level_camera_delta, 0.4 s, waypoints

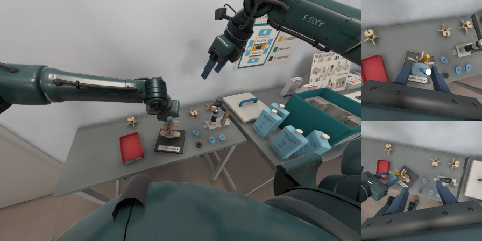R 111 189 427, -28 91 30, 74 1 68, 66. L -56 357 378, 5 86 51, 99 1 -12, 46. Base. Camera 564, 0 72 70, 100 0 0

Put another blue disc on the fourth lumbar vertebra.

R500500500 L500540500500500500495
